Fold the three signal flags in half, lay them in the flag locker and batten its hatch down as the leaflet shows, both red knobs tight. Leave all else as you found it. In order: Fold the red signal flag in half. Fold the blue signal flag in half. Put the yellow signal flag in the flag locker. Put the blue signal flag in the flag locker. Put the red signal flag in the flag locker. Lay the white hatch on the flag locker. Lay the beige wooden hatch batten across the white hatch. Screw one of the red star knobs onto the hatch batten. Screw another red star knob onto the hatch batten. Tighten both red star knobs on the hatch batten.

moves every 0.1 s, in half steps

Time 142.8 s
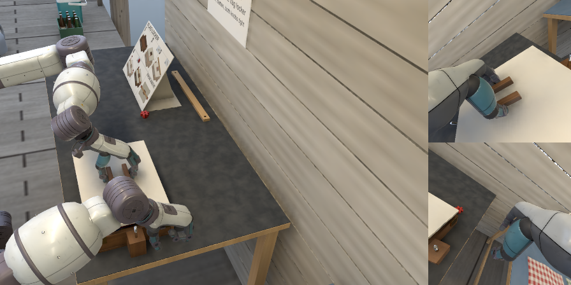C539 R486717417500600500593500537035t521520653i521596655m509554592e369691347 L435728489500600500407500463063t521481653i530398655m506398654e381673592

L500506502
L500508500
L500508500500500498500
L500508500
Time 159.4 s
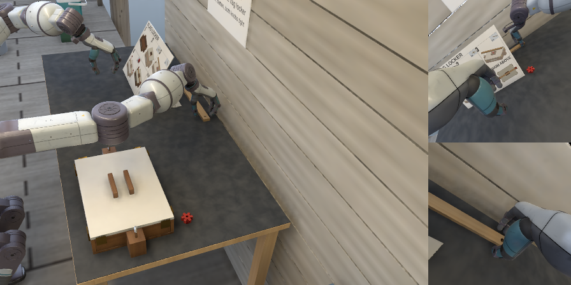C539 R505756629498600499593502538048t521524653i529592654m506592654e427695518 L394716644500600500407500463048t522476653i530408655m506407654e273686694

R500520498
hold
R500500500
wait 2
R500504500i501500501
R500506500
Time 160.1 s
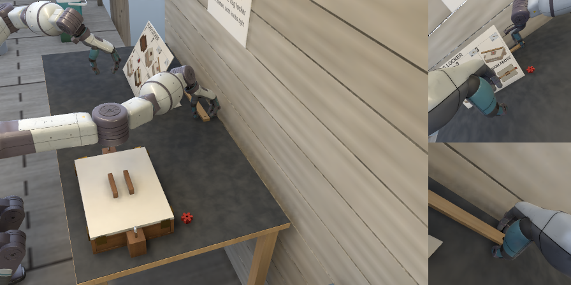C539 R505757629499600500593501538048t521524653i529592654m506592654e427696517 L394716644500600500407500463048t522476653i530408655m506407654e273686694

hold
R500508500
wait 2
Rt500503500i500496500m500497500
Rt500505500i500495500m500495500
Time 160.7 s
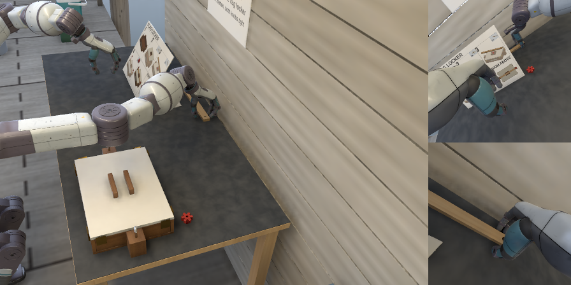C539 R505757629499600500593501538047t522524653i530591655m506591654e427697517 L393716644500600500407500463048t522476653i530408655m506407654e273686694

Ri500494500
Rt500504500i500494500m500495500
Rt500504500i500493499m500495500
R498508500i500492499m500499500
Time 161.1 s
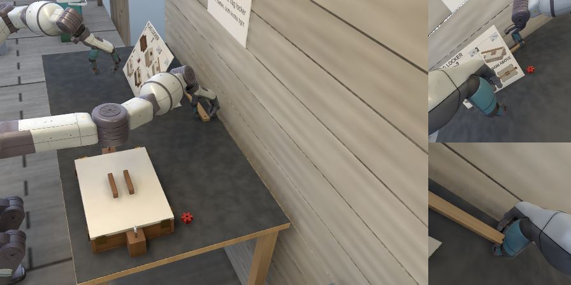C539 R505757629500600500593500538039t522529653i530590655m506586654e427697517 L393716644500600500407500463048t522476653i530408655m506407654e273686694

Rt500504500m500501500
Rt500504500
Rt500504500i500494500
Rt500504500i500494500m500501500
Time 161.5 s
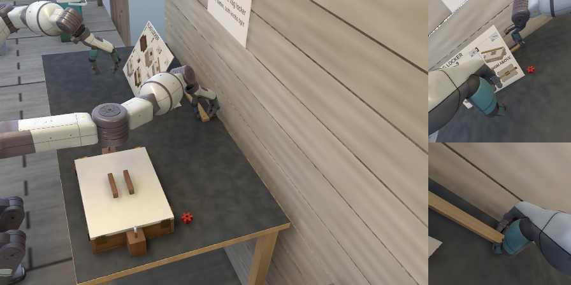C539 R505757629499600500593501538033t522533653i530586655m506586654e427697517 L393716644500600500407500463048t522476653i530408655m506407654e273686694

Rt500499500i500493500
Ri500494499
Rt500510497i500490497m500496499
Rt502523494i500483495m500492498
Rt503531490i499478493m501489497
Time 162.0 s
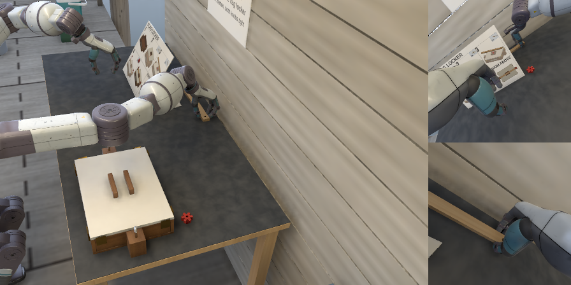C539 R505757629499600500593500538027t522536653i530583655m506584654e427697517 L393716644500600500407500463048t522476653i530408655m506407654e273686694

Rt503528491i499477493
hold
Rm500491497
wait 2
R508504473
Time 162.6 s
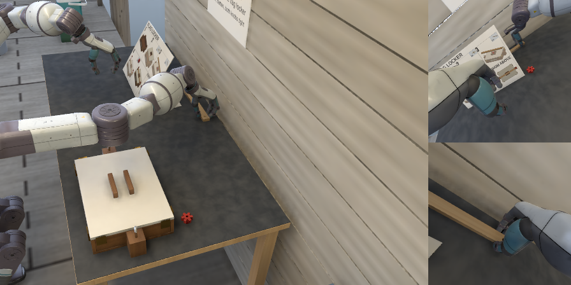C539 R505757629499600500593500538026t522537653i530583655m506584654e427697517 L393716644500600500407500463048t522476653i530408655m506407654e273686694

R520500446
R531500423
R534500416
R536500412
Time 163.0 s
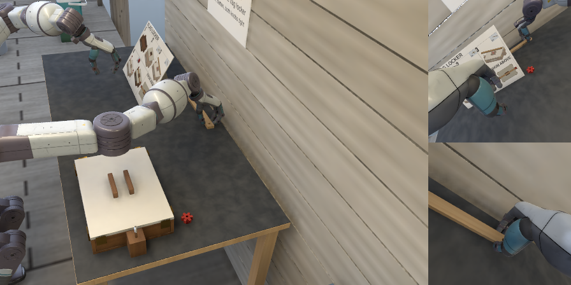C539 R511757613499600500593501538026t522537653i530583655m506584654e431696505 L394716644500600500407500463048t522476653i530408655m506407654e273686694

R536500414
R536500414
R536500414
R536500412
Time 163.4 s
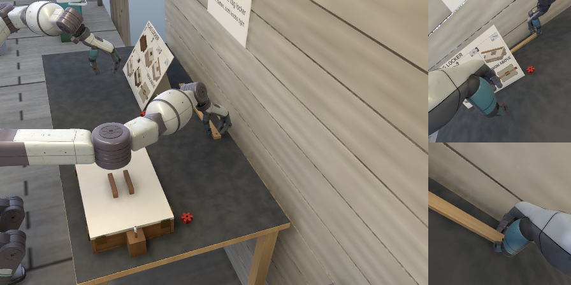C539 R519757595499600500592501538026t522537653i530583655m506584654e433696489 L394716644500600500407500463048t522476653i530408655m506407654e273686694

R534500414
R534500414
R534500416
R536500416
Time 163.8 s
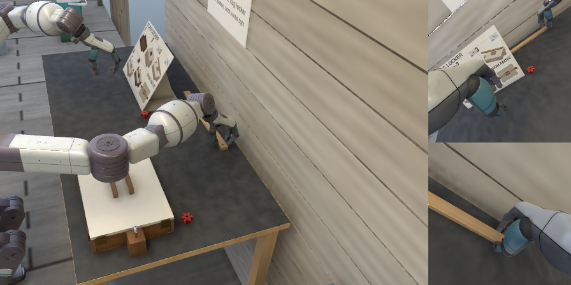C539 R526757577499600500592501538026t522537653i530583655m506584654e434697476 L394716644500600500407500463048t522476653i530408655m506407654e273686694

R536500414
R534500414
R532500418
R529502433
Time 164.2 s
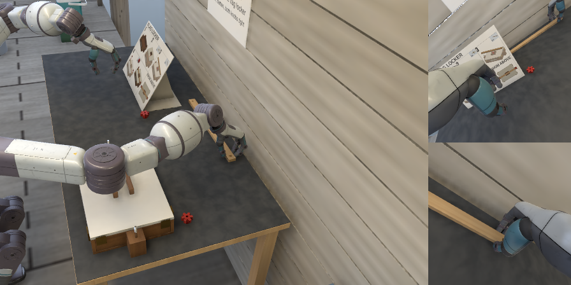C539 R532757561499600500592501538026t522537653i530583655m506584654e434697464 L394716644500600500407500463048t522476653i530408655m506407654e273686694

R521502448
R510500472
hold
hold
hold
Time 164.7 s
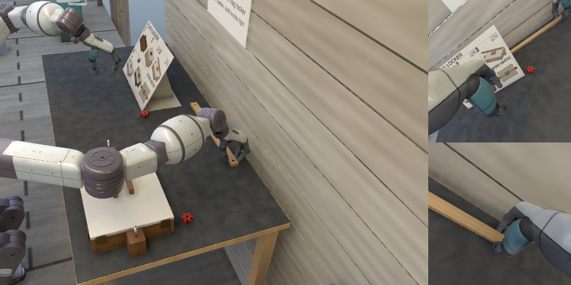C539 R535757554499600500593501538026t521537653i530582655m506584654e433698460 L394716644500600500407500463048t522476653i530408655m506407654e273686694

hold
R508500483
R517500463
R523500448
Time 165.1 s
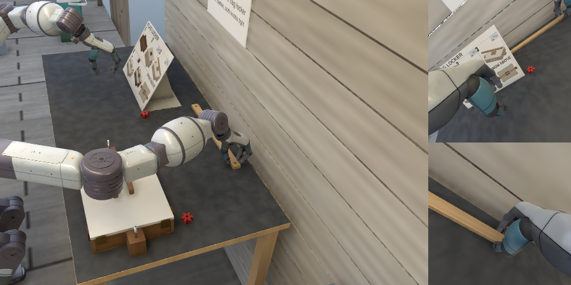C539 R537757549499600499593501538026t521537653i530582655m506584654e433698459 L394716644500600500407500463048t522476653i530408655m506407654e273686694

R520500446
R517500453
R513500466
R508500483
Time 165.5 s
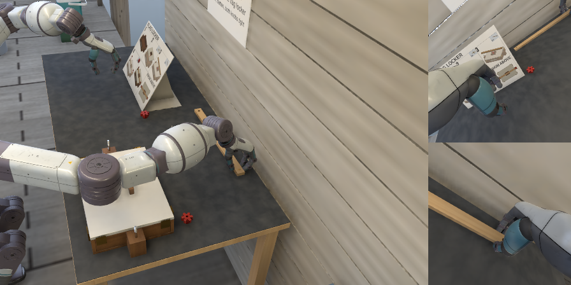C539 R540757541499600500592501538026t521537653i530582655m506584654e432699454 L394716644500600500407500463048t522476653i530408655m506407654e273686694

hold
hold
R500500500t502521493i500484495m500493497
Rt501507498i500494499m500498499
Rt500499500i500501500m500501500
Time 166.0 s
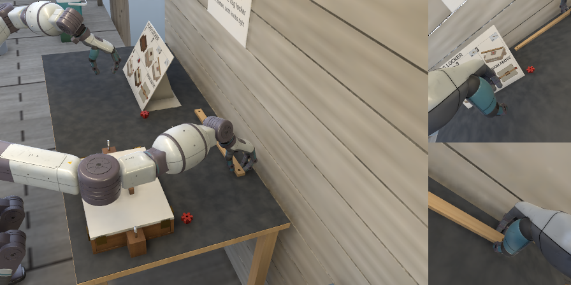C539 R541757540499600500593501538028t521535653i530583655m506584654e432699454 L394716644500600500407500463048t522476653i530408655m506407654e273686694

hold
Ri500501500m500501500
Rt500500499i500501500m500501500
Rt500498500i500503500m500503500
Rt500492500i500507500m500507500
Rt500489500i500510499m500509500
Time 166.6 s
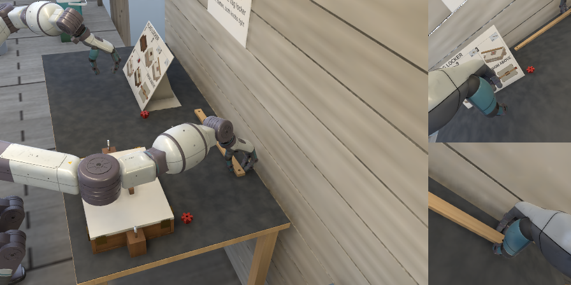C539 R541757540499600499593501538039t521529653i530589655m506590654e432698454 L394716644500600500407500463048t522476653i530408655m506407654e273686694

Rt500492500m500506500
Ri500503499m500501500
Ri500499500
R500496500 L501500496
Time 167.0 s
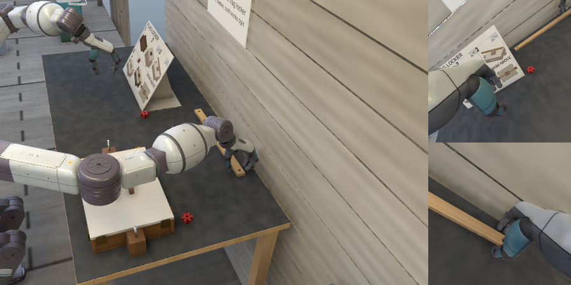C539 R541757540499600499593501538049t521523653i530593654m506593654e432698454 L394716644500600500407500463048t522476653i530408655m506407654e273686694

R500476500 L510502474
R500452500 L520504446e550486499
R502424500 L532506414500498500500e584480496
R500404500 L541506393e610482490
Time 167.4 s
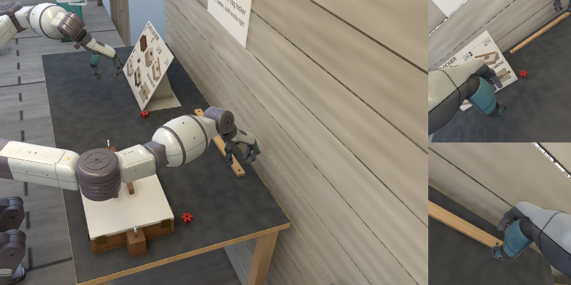C539 R541745541499600500593501538049t521523653i530592654m506593654e432694454 L398717631500600500407500462048t522476653i530408655m506407654e283684694

R496392503 L547510382e629480481
R492390513 L549508378500500498500e631476473
R472426543 L546510376e638480459
R452470572 L546510376e640482449
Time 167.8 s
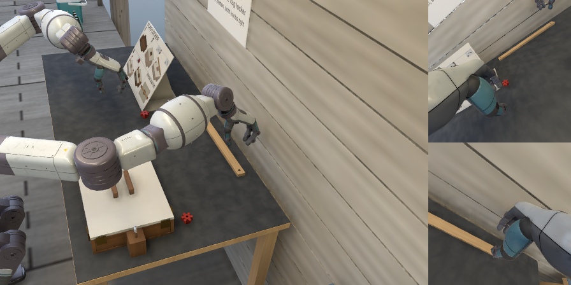C539 R537726546499600500593501538049t521523653i530592654m506593654e432685456 L408718604500600500407501462048t522476653i530408655m506407654e311680688

R446506583 L549510378500498500500e639482441
R452526574498498502500 L553510381e633480432
R463528554 L567510393
R475516538 L585510417
